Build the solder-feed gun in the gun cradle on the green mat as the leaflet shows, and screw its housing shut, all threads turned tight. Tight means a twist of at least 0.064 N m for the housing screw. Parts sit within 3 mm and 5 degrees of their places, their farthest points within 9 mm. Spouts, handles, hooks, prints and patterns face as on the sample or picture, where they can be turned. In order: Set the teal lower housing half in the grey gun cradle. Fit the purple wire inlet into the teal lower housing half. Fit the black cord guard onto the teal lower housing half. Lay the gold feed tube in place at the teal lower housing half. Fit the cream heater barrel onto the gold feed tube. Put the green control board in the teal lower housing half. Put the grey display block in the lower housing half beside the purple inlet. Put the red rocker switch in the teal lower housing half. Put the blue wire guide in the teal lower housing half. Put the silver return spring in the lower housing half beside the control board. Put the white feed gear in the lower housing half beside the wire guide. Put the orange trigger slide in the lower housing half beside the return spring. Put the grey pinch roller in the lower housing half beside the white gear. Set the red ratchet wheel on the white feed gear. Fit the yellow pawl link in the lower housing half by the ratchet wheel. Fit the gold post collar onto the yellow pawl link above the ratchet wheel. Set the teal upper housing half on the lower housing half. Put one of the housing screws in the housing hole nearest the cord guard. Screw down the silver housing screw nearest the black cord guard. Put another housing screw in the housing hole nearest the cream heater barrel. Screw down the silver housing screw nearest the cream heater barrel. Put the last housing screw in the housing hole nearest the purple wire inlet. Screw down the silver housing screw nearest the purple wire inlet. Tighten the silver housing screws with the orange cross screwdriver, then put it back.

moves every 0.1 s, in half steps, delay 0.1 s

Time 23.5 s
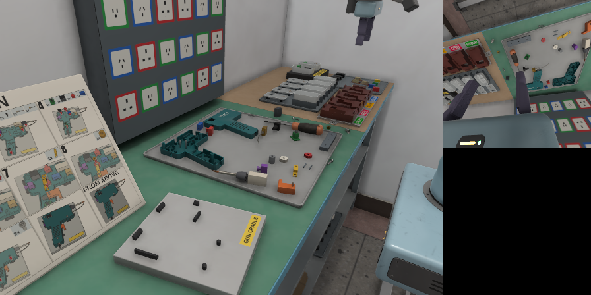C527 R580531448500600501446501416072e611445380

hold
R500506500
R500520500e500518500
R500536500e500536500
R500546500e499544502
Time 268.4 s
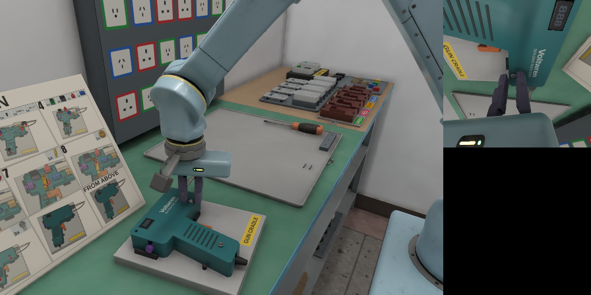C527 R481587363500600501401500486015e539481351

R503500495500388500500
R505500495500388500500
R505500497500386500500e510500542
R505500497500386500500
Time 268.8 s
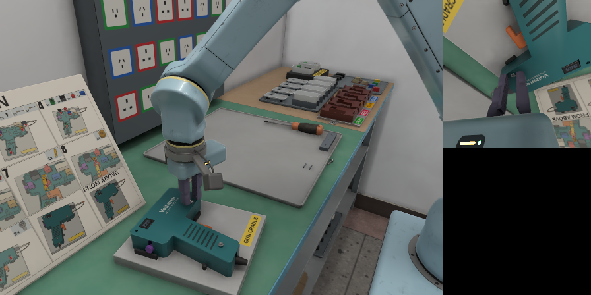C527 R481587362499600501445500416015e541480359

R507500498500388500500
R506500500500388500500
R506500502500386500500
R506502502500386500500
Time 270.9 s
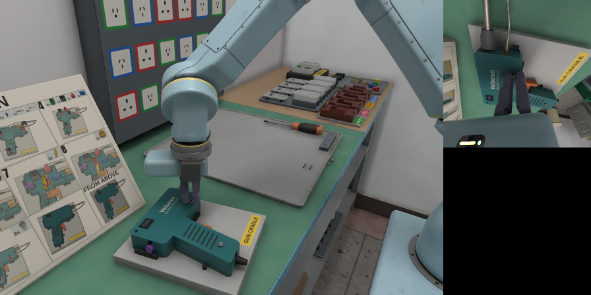C527 R483588364499600501600501505007e544485379

R500502500500510500500
R501502498500530500500
R501502498500558500500
R501502498500588500500
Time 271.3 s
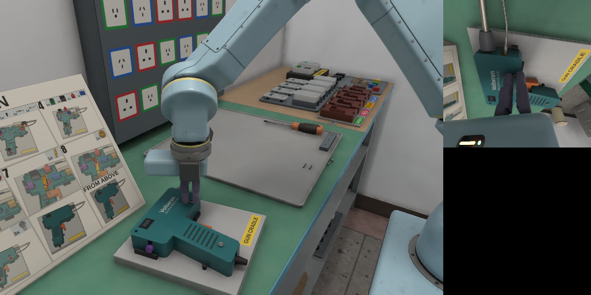C527 R483588364499600501599501484007e544484377

R499502496501608498500
R499502498501616498500
R499502498500614500500
R497502497500614500500
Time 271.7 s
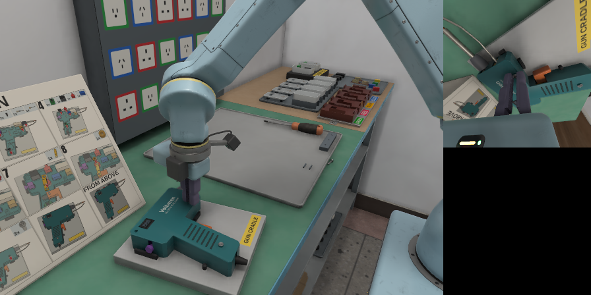C527 R483588363499600500564501423007e543482370

R496502499501616498500
R496502499501612498500
R496502501502614501500e492498469
R496502501502616501500
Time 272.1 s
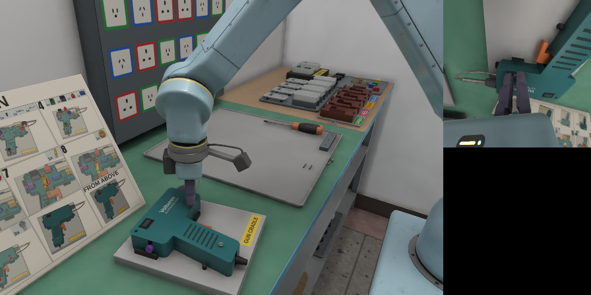C527 R482588363500600500485500401007e541481362

R497502503500616500500
R497502503500614500500
R497502503500612500500
R499502504500614500500
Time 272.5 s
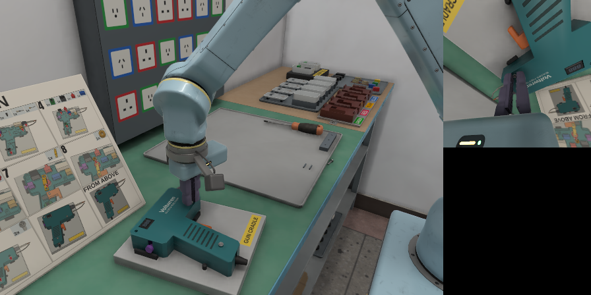C527 R481588363500600501415500447007e540480354

R499502504500614500500
R501502504500614500500
R501502504500614500500
R501502504500614500500
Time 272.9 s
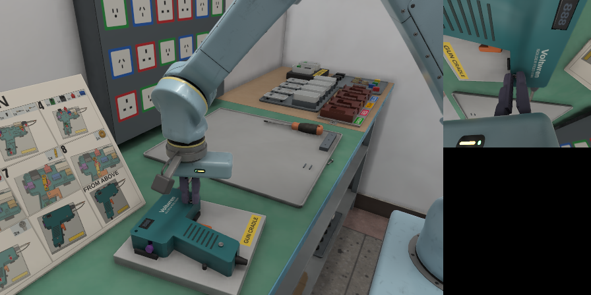C527 R481588364500600500408500538007e538481346

R501502504500600500500
R501502502500574500500
R499500502500546500500
R500500500500526500500
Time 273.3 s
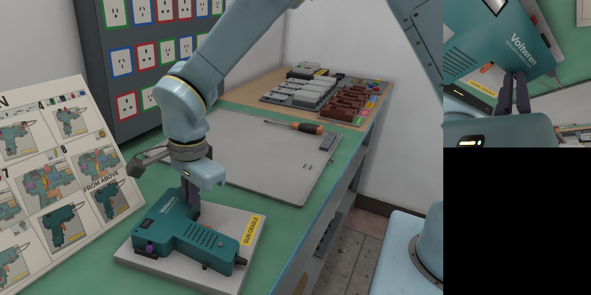C527 R482588364500600500440500580007e536482340

R499500502502514501500
hold
hold
R500500500499518502500
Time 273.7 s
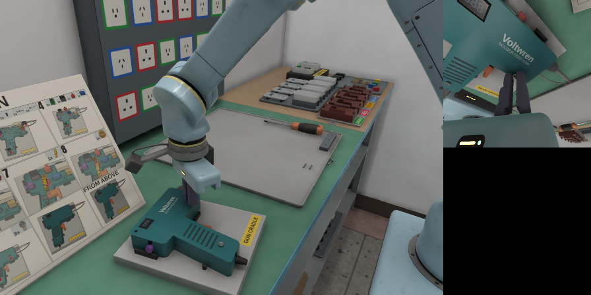C527 R482588364500600501448500585007e536482339

R500500500499534502500
R500500500500530500500
R499500502500518500500
R499500502500508500500
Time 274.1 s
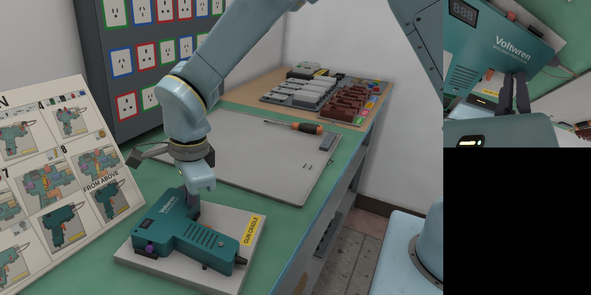C527 R482588364500600500465500594007e536483337

hold
hold
R500500500500502500510
R500500500500500500508
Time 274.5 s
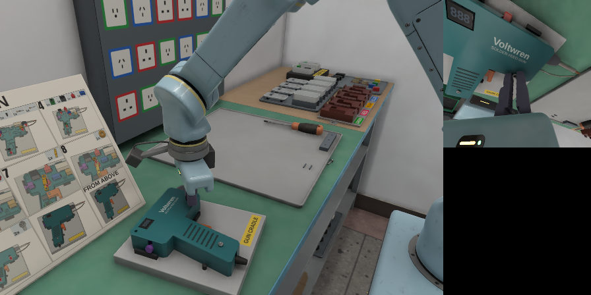C527 R482588364500600500467500594007e536483337

hold
R500500500500500500500
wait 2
R499498502
R499494502500500500497
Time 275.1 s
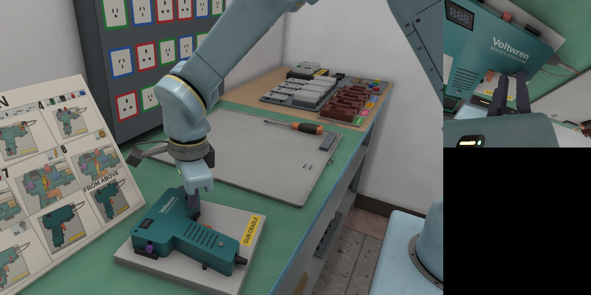C527 R482588365500600500467500594015e536483337

R507482506500498500500
R519472513500494500500
R547474533500478500500
R575486551500460500500
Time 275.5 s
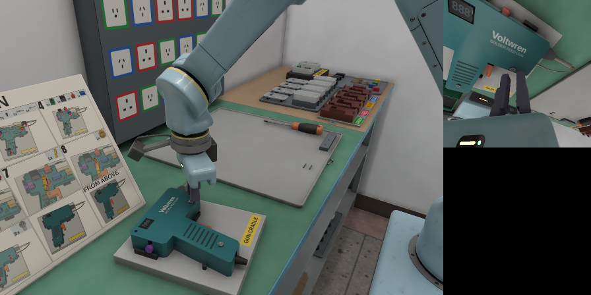C527 R487583368500600500460500592012e541479340

R597494565500442500500
R600498566500428500500
R602500568500422500500
R602498568501422498500
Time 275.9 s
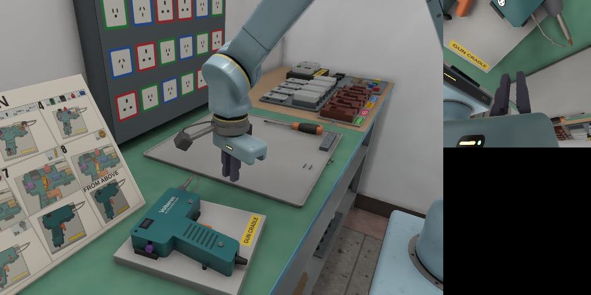C527 R505583381499600500426499567012e553471352

R602500568501420498500
R600500568501420498500
R597500565500424500500
R595500562500428500500
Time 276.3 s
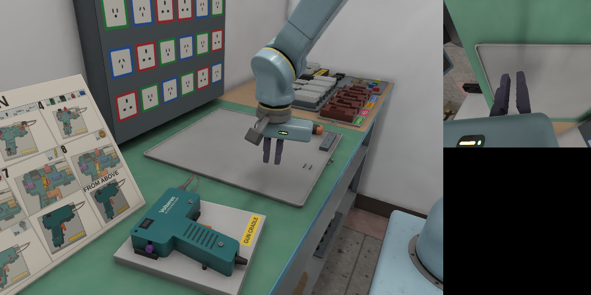C527 R526582396500600501401500515012e566468363

R593500562501428498500
R587500560501430498500
R587500560500432500500
R589502561500432500500
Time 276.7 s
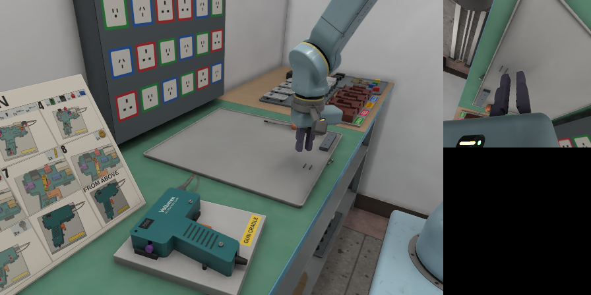C527 R546583410500600500407500463012e576466371

R588512558501434498500
R579536552501444498500
R562554541500460500500
R539554525500478500500
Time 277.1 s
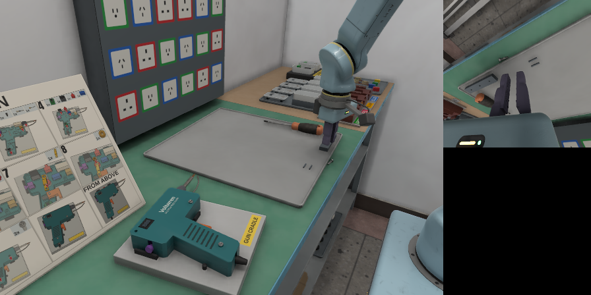C527 R564588422500600500432500427012e582469383

R518540511
R505520503
hold
R500500500
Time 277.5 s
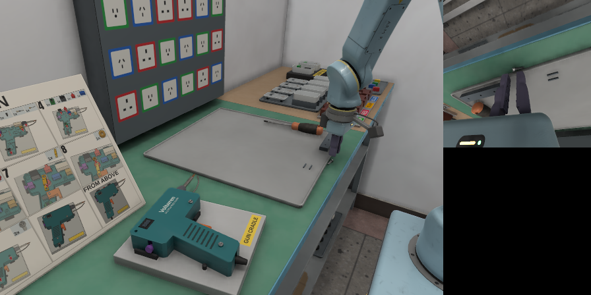C527 R568595425500600500437500423012e582472389

hold
hold
R504508501500488500503
R505518503500478500503
R505524503500484500496
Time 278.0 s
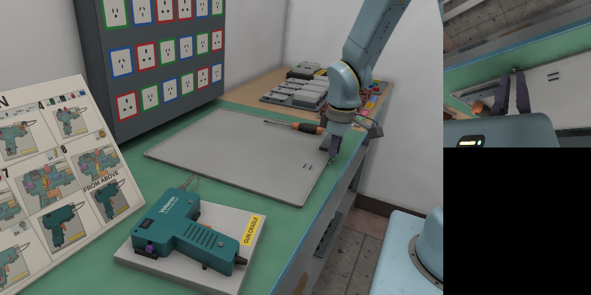C527 R568596425500600500441501419015e582473391

R501522502
R501512502
hold
hold
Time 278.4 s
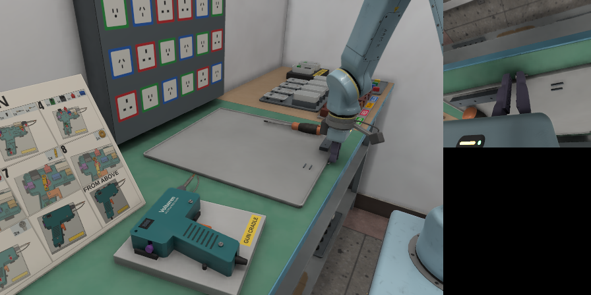C527 R569600425500600500445500417010e581475394

R500500500500500500490
hold
hold
hold
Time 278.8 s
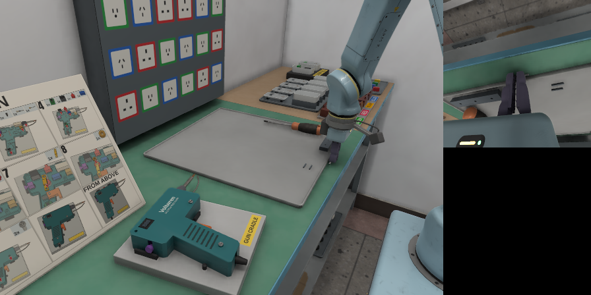C527 R569600425500600500445500417003e581475393

hold
hold
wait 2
R500492500
R498484501
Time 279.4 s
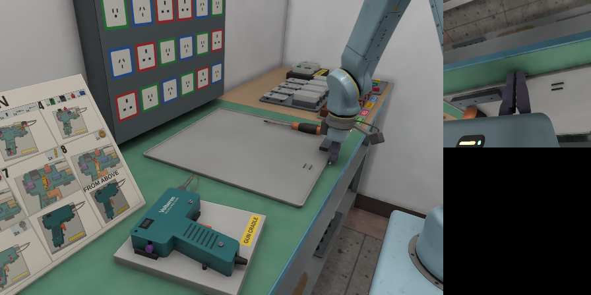C527 R569599425500600500445500417002e582474393

R493476504
R485474509
R476484514
R466496520
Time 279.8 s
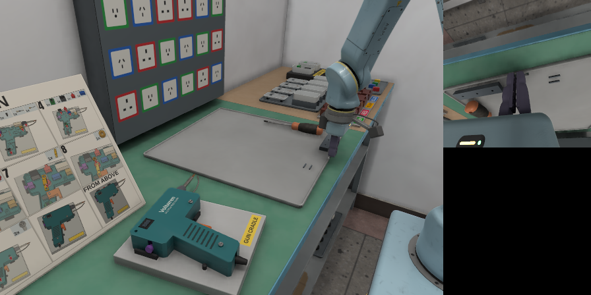C527 R566594427500600501445501417002e581473390

R468510518
R478518513
R490520506
R498516501
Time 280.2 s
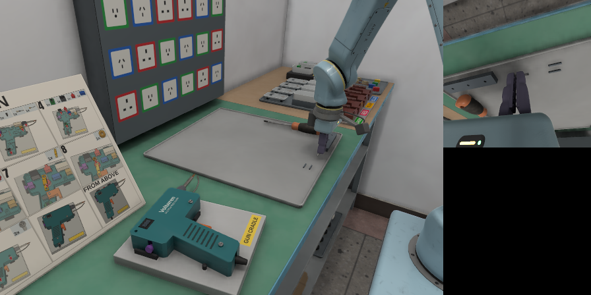C527 R561598430500600500445500417002e578476393

hold
R500502500500500500510
R500500500500500500503
hold
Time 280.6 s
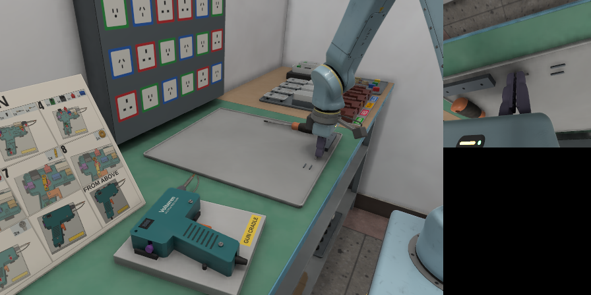C527 R561598430500600500445500417007e577476394

hold
hold
hold
R499498498
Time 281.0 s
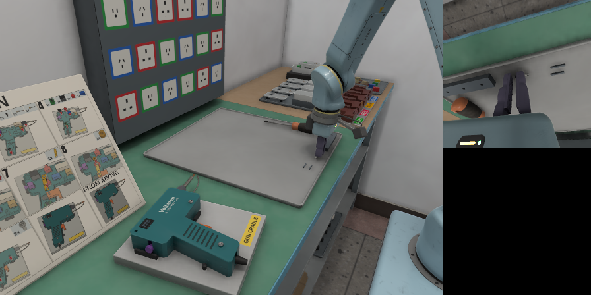C527 R561599430500600500445500417008e577476394

R499496498500498500500
R499492498500490500500
R500486500500478500500
R500488500500452500500
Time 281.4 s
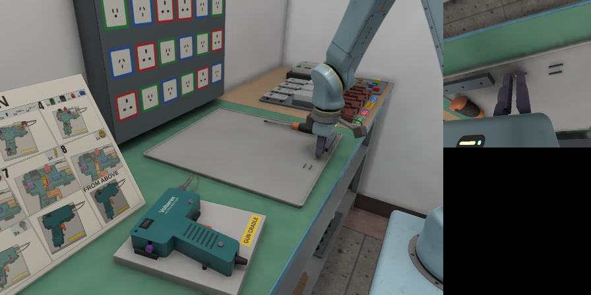C527 R560597430500600500452501412008e578475393

R500492500500424500512
R500496500500410500500
R500496500499406502500
R500498500500404500500
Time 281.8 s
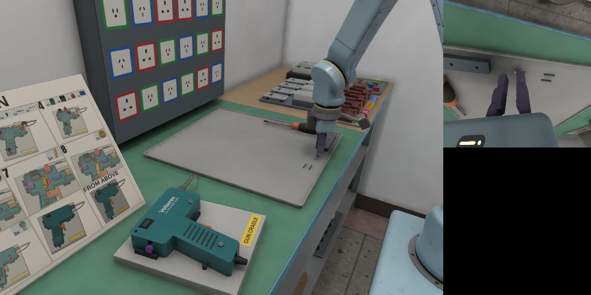C527 R560596430501600501503501400020e584475394

R502498501500402500500
R501496498500404500500
R502496499500412500500
R504500499500436500500
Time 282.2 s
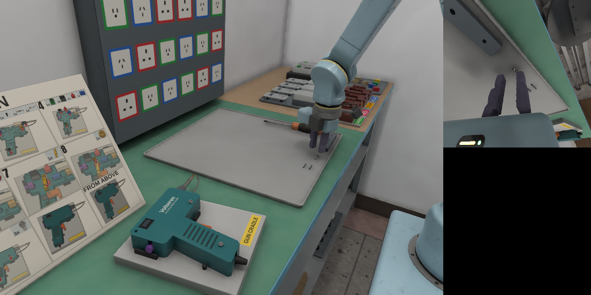C527 R561595429501600501574500432020e590475396

R506504500499466502500
R504504501499486502500
R500502500500496500500
hold
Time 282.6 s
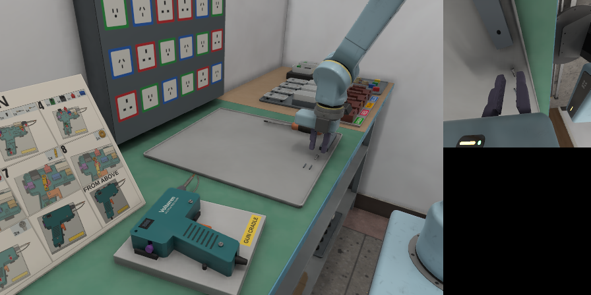C527 R562595429500600501584501445020e592476398

hold
R501508504500496500496
R502516507500490500500
R500522506
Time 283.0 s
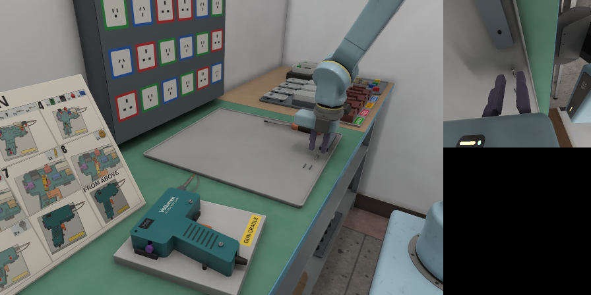C527 R562596430500600501585500447016e592477399

R497518503
R498512501
hold
hold
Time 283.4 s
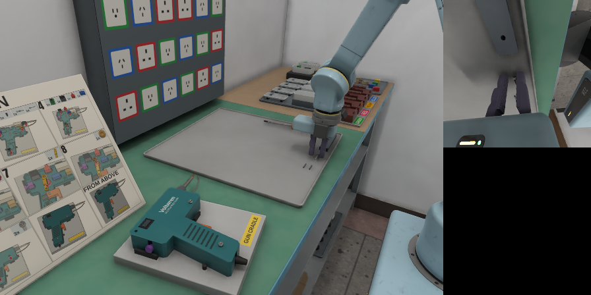C527 R561600431500600501586500449016e591478401

R500500500500498500491
hold
hold
hold
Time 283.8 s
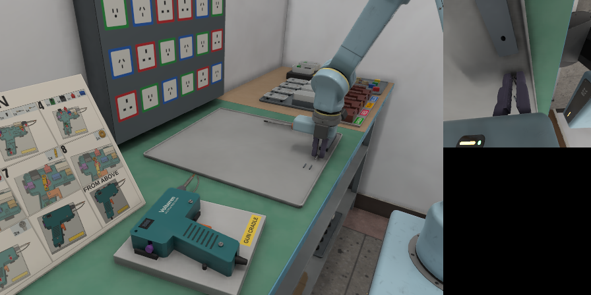C527 R561600431500600501586500450008e591478401

hold
R500500500500500500497
hold
hold
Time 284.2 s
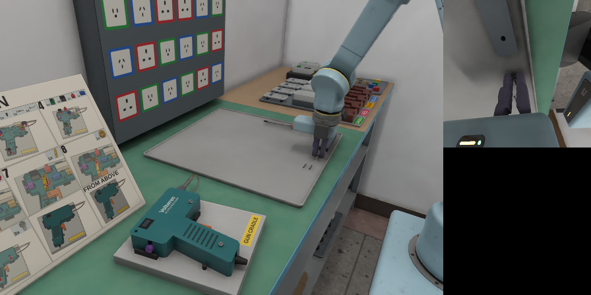C527 R561600431500600501586500450007e591478401

R499480498
R493460494501500498500
R472450472505498495500
R449452449512496493500
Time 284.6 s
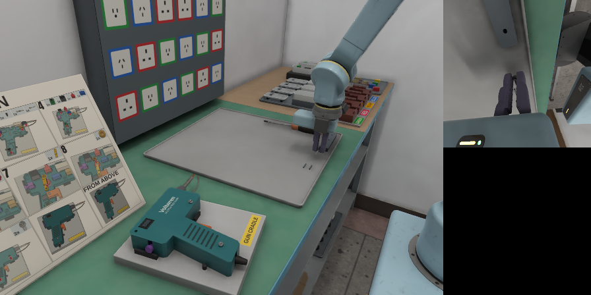C527 R559593428502600503587500450007e590474395

R435468433517494490500e451472435
R430488428520494489500e448486453
R428500427522492487500e446498469
R428500427524492488500e446504477
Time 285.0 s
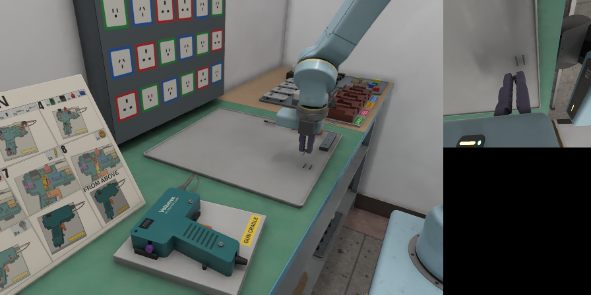C527 R542589411510597520590500455007e579470384

R430500430523492490500e441508480
R424500426523492490500e429512473
R424498426524494488500e419516468
R420498421526492488500e413522462
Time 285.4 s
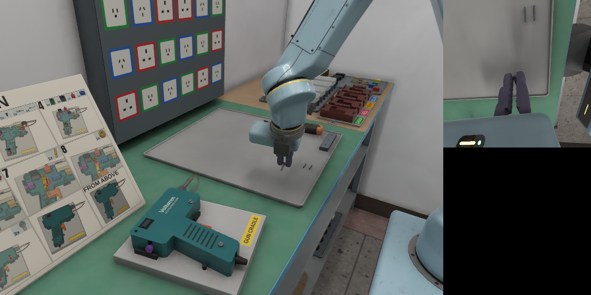C527 R526588395516591538592501460007e565473378

R417500416528492489500e405530458
R418514418525492490500
R428530427521494491500
R450540447512496495500
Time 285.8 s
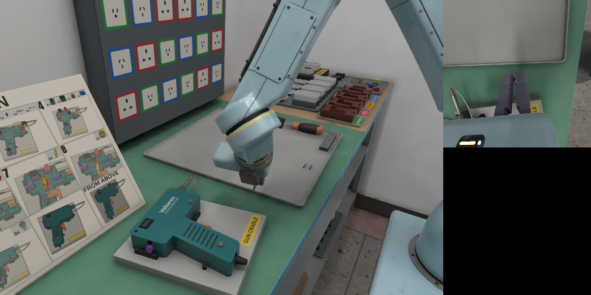C527 R511591379519583553594501465007e544481369

R474540472
R492526492500500500500
hold
hold
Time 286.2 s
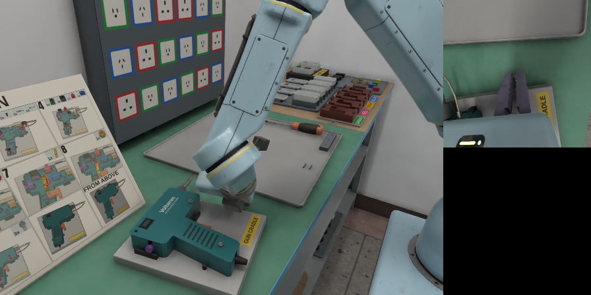C527 R508597375519582554594501465007e536486368

hold
R497498495
R497496489
R497496489495498503500
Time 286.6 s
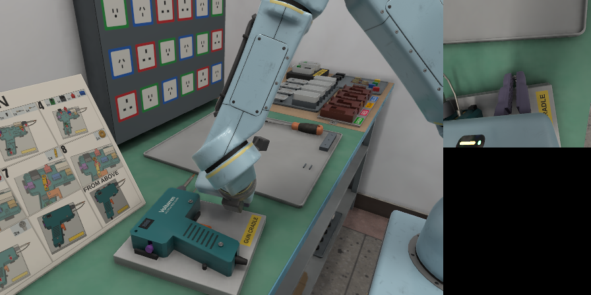C527 R507596374519582554594501465007e537486367

R496494491488498505500
R496492491477500508500
R497492489465500514500
R497494489456500517500
